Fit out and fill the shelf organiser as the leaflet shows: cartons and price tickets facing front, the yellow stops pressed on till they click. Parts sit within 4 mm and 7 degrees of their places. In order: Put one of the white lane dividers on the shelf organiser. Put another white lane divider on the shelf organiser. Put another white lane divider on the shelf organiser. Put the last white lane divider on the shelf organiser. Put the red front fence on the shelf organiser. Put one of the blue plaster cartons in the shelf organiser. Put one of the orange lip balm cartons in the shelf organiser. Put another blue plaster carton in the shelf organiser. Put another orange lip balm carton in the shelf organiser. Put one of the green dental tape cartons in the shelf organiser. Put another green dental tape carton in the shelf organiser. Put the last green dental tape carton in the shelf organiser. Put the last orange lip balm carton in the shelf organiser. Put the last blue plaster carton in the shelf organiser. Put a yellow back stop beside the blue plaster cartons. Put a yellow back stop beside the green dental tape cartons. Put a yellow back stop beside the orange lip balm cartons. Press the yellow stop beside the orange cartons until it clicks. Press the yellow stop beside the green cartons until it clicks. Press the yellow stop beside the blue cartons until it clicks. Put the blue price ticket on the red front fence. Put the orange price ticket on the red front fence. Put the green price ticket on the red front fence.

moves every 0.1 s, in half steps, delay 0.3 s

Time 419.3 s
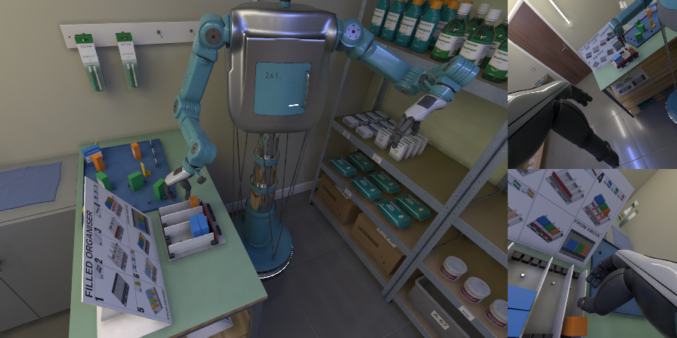C540 R439683428503600499400503506031t515523625i522570626m504570626e439630494 L621609426500600500584500554096t515512623i521394624m504394625e653592499

R426502612506544513500e484484566
R421500612507540510500e485480568
R419500611506536508500e486474570
R417500608504532505500e485468568
R413500605503530501500e487464567
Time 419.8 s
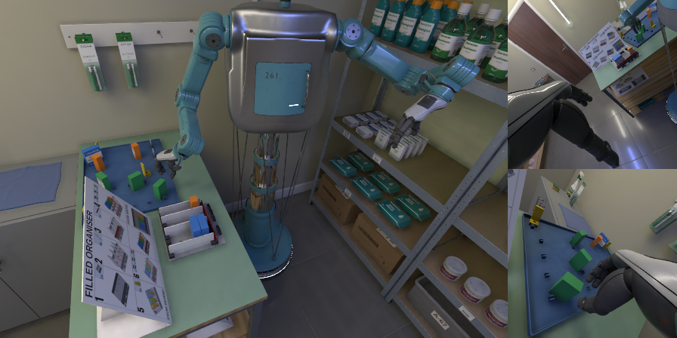C540 R420683460488599506412487547031t515523625i522570626m504570626e437628514 L621609426500600500584500554096t515512623i521394624m504394625e653592499

R411500604499526498500e487460567
R408498603497522497500e488458565
R406498602496520495500e487456559
R405498600492516493500e488454551
R405500596490512492500e489456544
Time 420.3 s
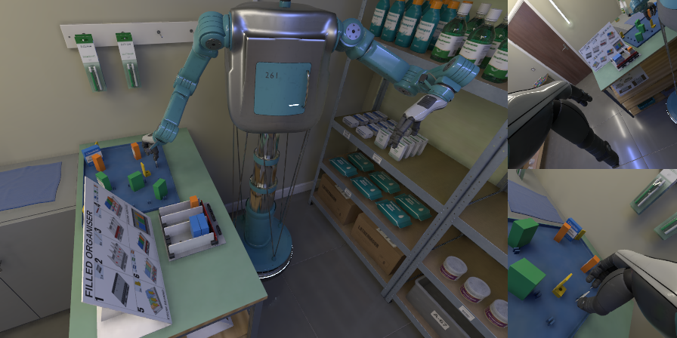C540 R396684489490599510429485569031t515523625i522570626m504570626e433619533 L621609426500600500584500554096t515512623i521394624m504394625e653591499

R409504589489510490500e486460533
R429510567490506492500
R454516543492504497500
R477512521496502500500
hold
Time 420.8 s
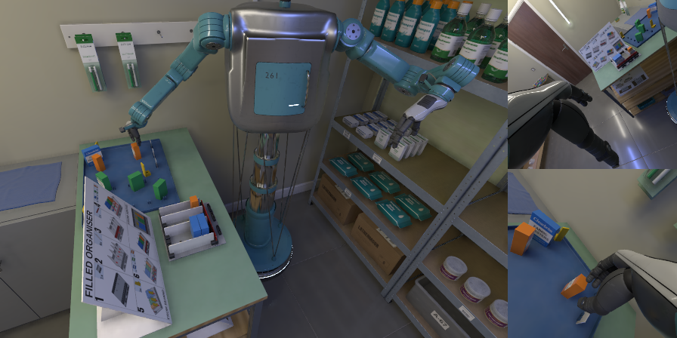C540 R372684514499600503438497578031t515523625i522570626m504570626e430607545 L621609426500600500584500554096t515512623i521394624m504394625e653591499

R500500500
hold
hold
hold
Rt500496500i499504500m500504500
Rt500495500i499505500m500505500
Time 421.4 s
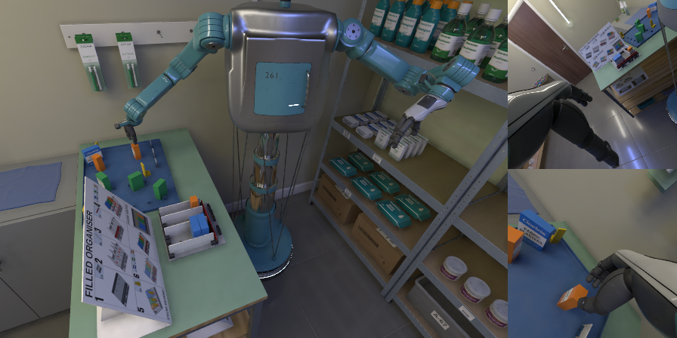C540 R368686518500600500439500579031t515523625i522570626m504570626e429606546 L621609426500600500584500554096t515512623i521394624m504394625e653591499

hold
Ri500502500
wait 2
R499510498500498500500
R498528496502494499500
R498538495502492499500
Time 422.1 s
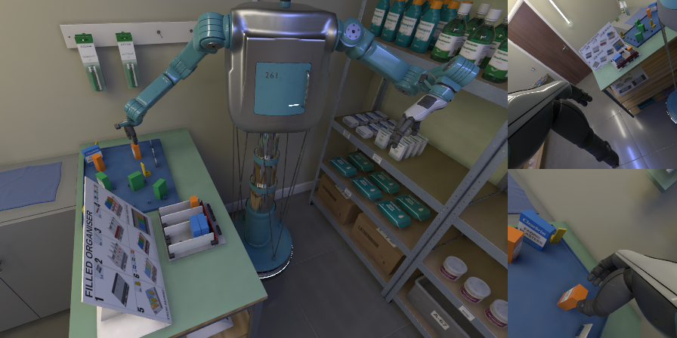C540 R368686518500600500439500579041t515519625i521574626m504574626e429606546 L621609426500600500584500554096t515512623i521394624m504394625e653591499

R497536499
R500526500
R500512500
hold
hold
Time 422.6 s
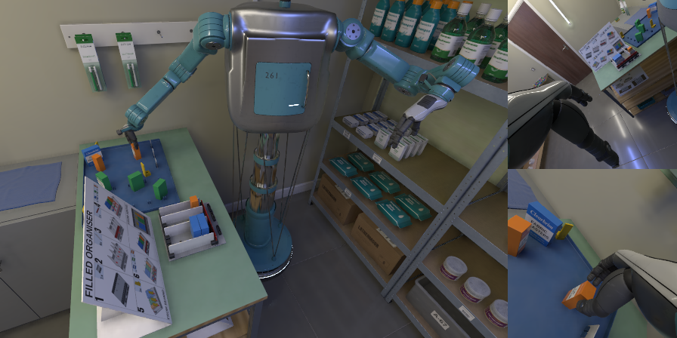C540 R367693517501600501436500576041t515519625i521574626m504575626e429609543 L621609426500600500584500554096t515512623i521394624m504394625e653591499

Rt500504500i500496500m500496500
Rt500507500i500494500m500494500
Ri500494500m500494500
Rt500506500i500493500m500494500
Rt500505500i500493500m500494500
Rt500502499i500498499m500498499
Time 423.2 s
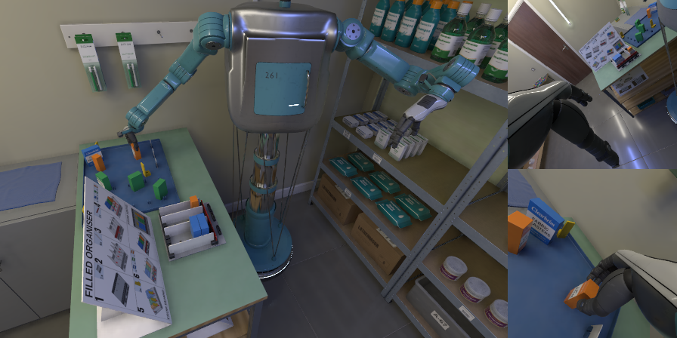C540 R367694517501600501436500576035t515522625i521571626m504572626e429610542 L621609426500600500584500554096t515512623i521394624m504394625e653591499

Rt500506498i500497498m500498498
Rt501511497i500495498m500498498
Rt501513497i500493498m500497499
hold
Rt501511498
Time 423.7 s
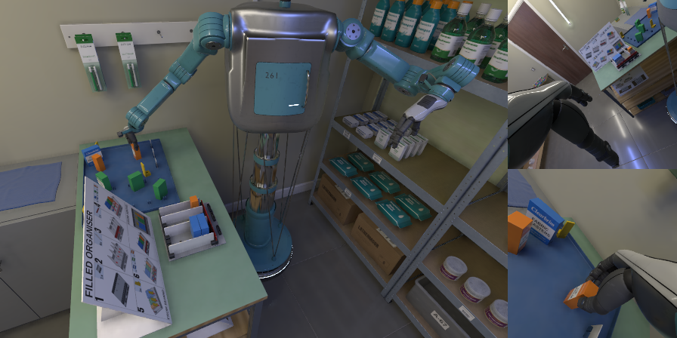C540 R367694517501600501436500576028t515524625i521567625m504567626e429610542 L621609426500600500584500554096t515512623i521394624m504394625e653591499

Rm500496499
hold
R500496500
R500478500
R501456497500498500500e495476524
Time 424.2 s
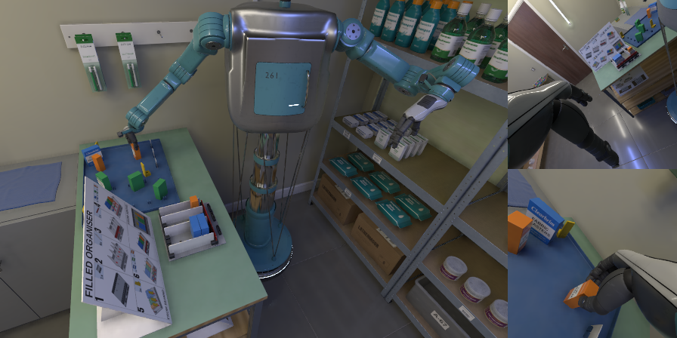C540 R367694517501600501436500576027t515526624i521567625m504568626e429610542 L621609426500600500584500554096t515512623i521394624m504394625e653591499

R507426481499488498500e500468533
R519406461498474496500e522484534
R537412431498454496500e543510522
R551432404499434494500e545524508
R560454390499422494500e529516502
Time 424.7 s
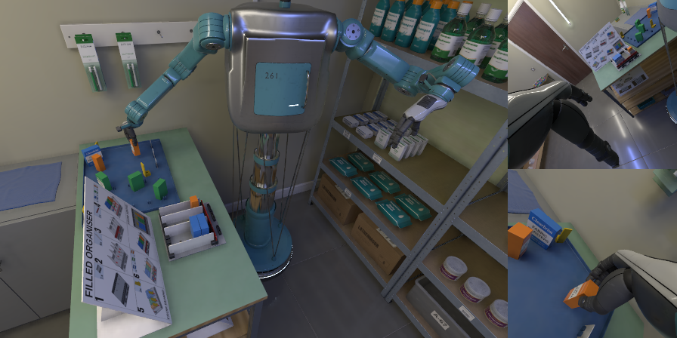C540 R368685516501600500433500574027t515526624i521567625m504567626e429605546 L621609426500600500584500554096t515512623i521394624m504394625e653592499

R566472385500414496500e513508499
R573482384500410496500e494496501
R580484385500408496500e489500496
R584486390500408496500e479494492
R588486393499406498500e457482487
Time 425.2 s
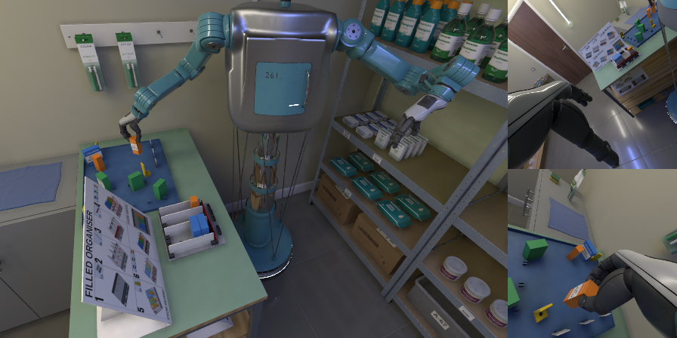C540 R382669491504600502403504522027t515526624i521567625m504567626e437608550 L621609426500600500584500554096t515512623i521394624m504394625e653591499

R590486398497406499500e439470481
R592488403497406497500
R595488409497406497500
R596488415497406497500
R597490419495406498500e414458420
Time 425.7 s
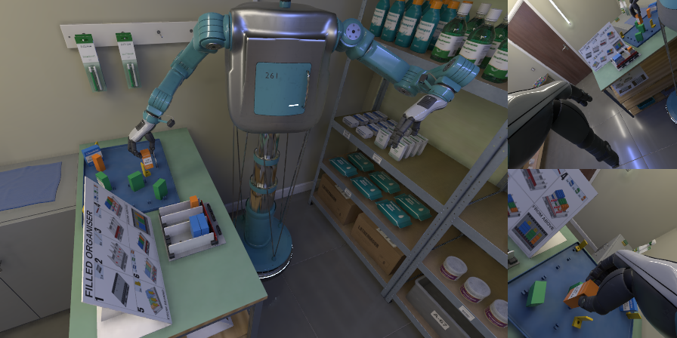C540 R404664462502600506419505441027t515526624i521567625m504567626e428605546 L621609426500600500584500554096t515512623i521394624m504394625e653592499

R601496422494408496500e413454399
R601510426495410494500e423456379
R593524434495414494500
R563536454496438495500
R533542476497466497500
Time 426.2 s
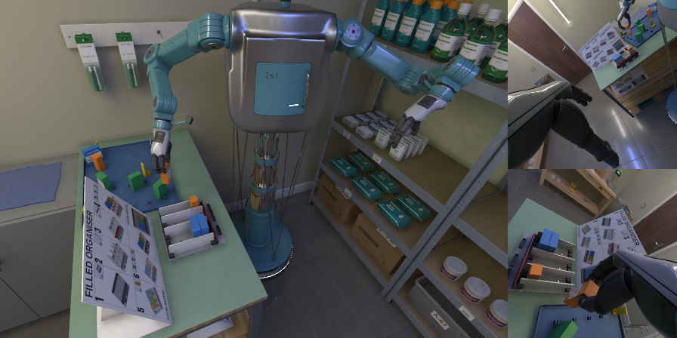C540 R429662439498600503493503400027t515526624i521567625m504567626e406595528 L621609426500600500584500554096t515512623i521394624m504394625e653592499

R514528492
R503510497499496498500
hold
hold
hold
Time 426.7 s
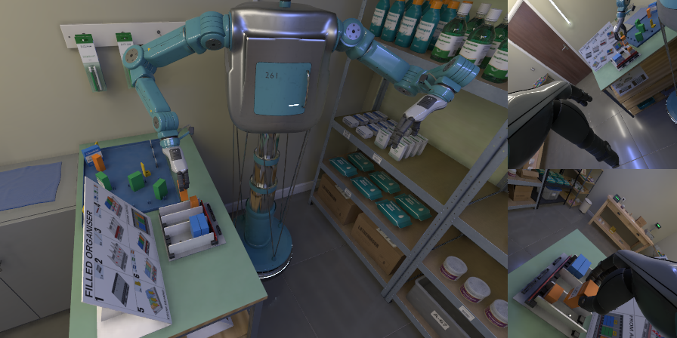C540 R444670429500600500539500408027t515526624i521567625m504567626e399592506 L621609426500600500584500554096t515512623i521394624m504394625e653591499

R498500501
R501512502501500502500
R505536502500498504500
R509556500501498506500
R507566501
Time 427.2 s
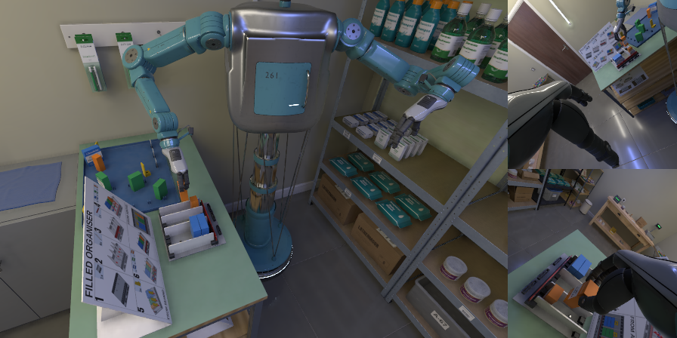C540 R444670428501600500540500408027t515526624i521567625m504567626e398591505 L621609426500600500584500554096t515512623i521394624m504394625e653591499

R503570503501498502500
R502568504
R503556503
R505536502
R503518503
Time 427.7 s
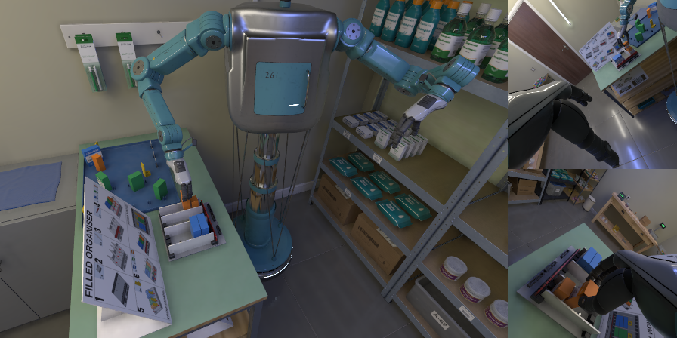C540 R445684429497600501541502409027t515526624i521567625m504567626e404602505 L621609426500600500584500554096t515512623i521394624m504394625e653591499

hold
R500502500
hold
hold
Rt500505499i500497499m500498499
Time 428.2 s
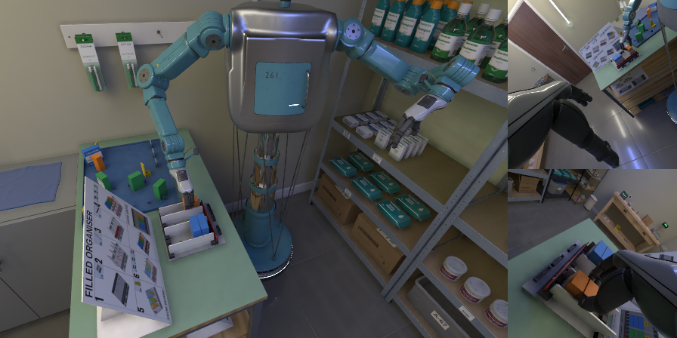C540 R446693430497600501541502409027t515526624i521567625m504567626e408607505 L621609426500600500584500554096t515512623i521394624m504394625e653591499

Rt500501500i500499500m500499500
Rt500499500i500501500m500501500
Rt500498500i500502500m500502500
Rt500498500i500503500m500503500
Rt500498500i500503500m500503500
Rt500498500m500503500
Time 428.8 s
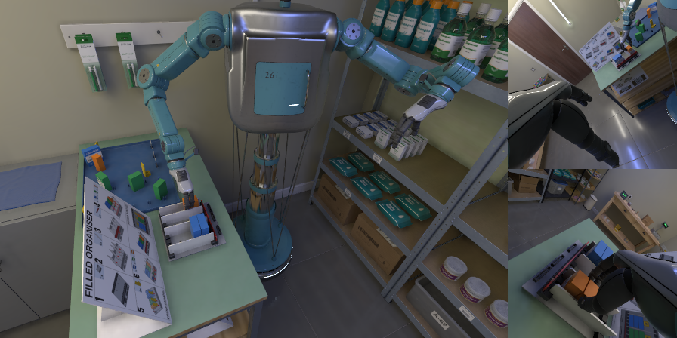C540 R446693430497600501541502409029t515524625i521568625m504568626e408607505 L621609426500600500584500554096t515512623i521394624m504394625e653591499

Ri500502500
hold
hold
R500490500
R500472500
R484460514506510504500
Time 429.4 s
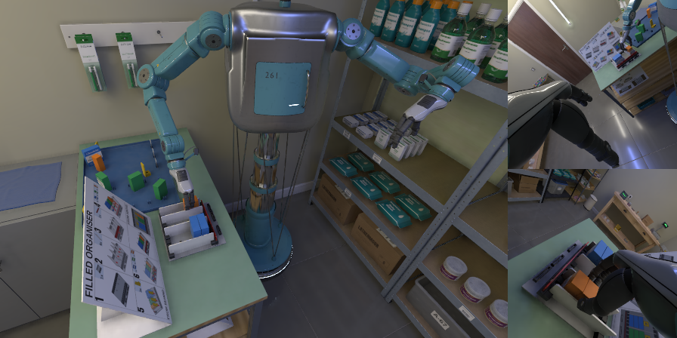C540 R446693430497600501541502409036t515522625i521572625m504572626e408607505 L621609426500600500584500554096t515512623i521394624m504394625e653591499

R458454534519526507500
R431464555527540507500
R409482570533552505500
R391496573532558503500
R380502569529558500500
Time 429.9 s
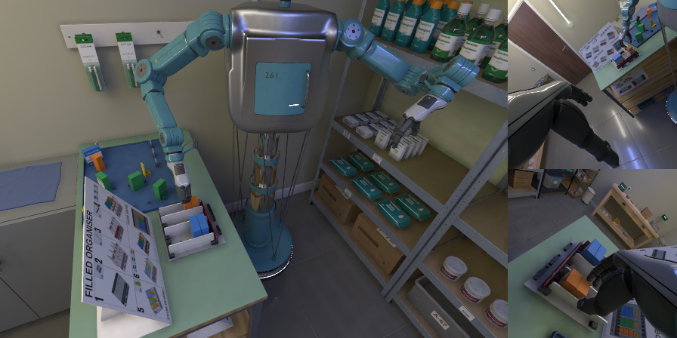C540 R442686433495600508533509406036t515521625i521572625m504572626e405602508 L621609426500600500584500554096t515512623i521394624m504394625e653591499

R374504566522554499500
R370504557513550499500e499474542
R367502547502546499500e522508558
R364502539495540502500e541540563
R364502535488536508500e549552550
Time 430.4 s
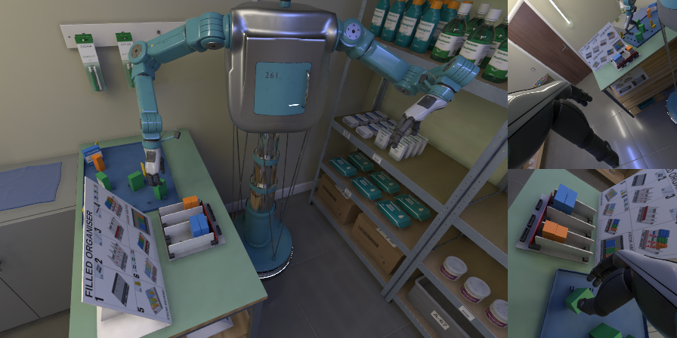C540 R414683453505594533485534407036t515521625i521572625m504572626e400589518 L621609426500600500584500554096t515512623i521394624m504394625e653591499

R367504525481532511500e536540526
R369506515474526516500
R369506506470522520500
R388510500472516521500
R423518495480510518500
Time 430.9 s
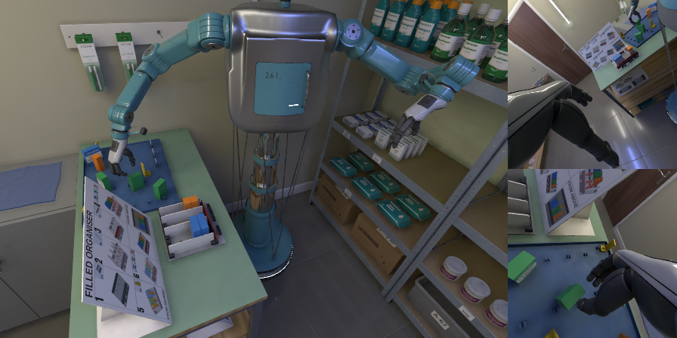C540 R378684463514596522451527417036t515521625i521572625m504572626e408596530 L621609426500600500584500554096t515512623i521394624m504394625e653591499

R456518496488504512500
R483510497494502507500
hold
hold
hold
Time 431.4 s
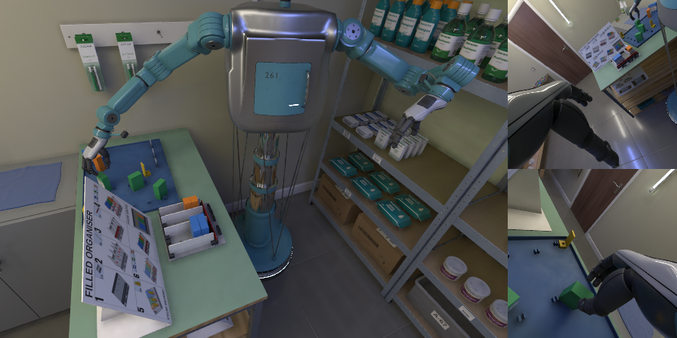C540 R353687463502600501439502421036t515521625i521572625m504572626e409601525 L621609426500600500584500554096t515512623i521394624m504394625e653591499

R497518497
R496534495499498503500
R497538497
R500534500
R500520500
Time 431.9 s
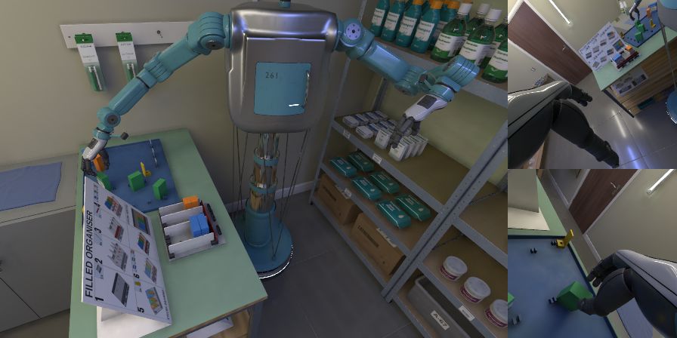C540 R352689463501600500438501421036t515521625i521572625m504572626e410603524 L621609426500600500584500554096t515512623i521394624m504394625e653591499

R500506500
hold
hold
Rt500506500i500495500m500494500
hold
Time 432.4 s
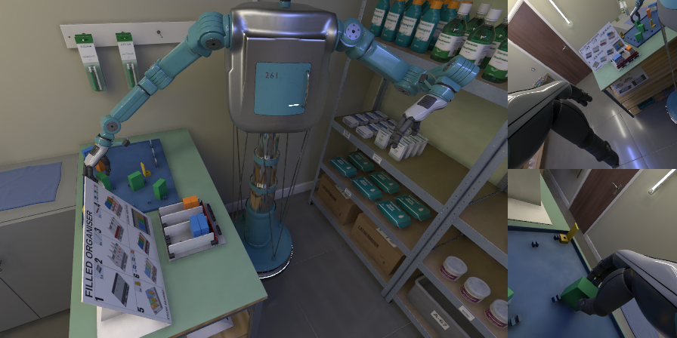C540 R352695462499600500439499421036t515521625i521572625m504572626e411607519 L621609426500600500584500554096t515512623i521394624m504394625e653591499

Rt500506500i500495500m500494500
Rt500505500i500495500m500494500
Rt500505500i500495500m500494500
Rt500500499i500495500m500499500
Rt500504499i500499500m501498499
Rt501509497i499497498m501498498
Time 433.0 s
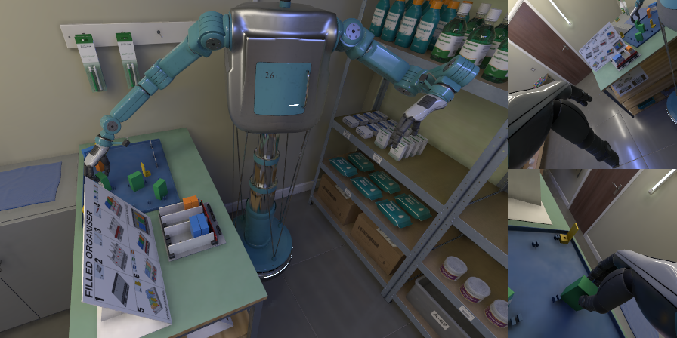C540 R352695462499600500439500421024t515527625i521567625m504566626e411607519 L621609426500600500584500554096t515512623i521394624m504394625e653591499

Rt501514497i499495498m500496498
Rt501512497
hold
hold
R500484500
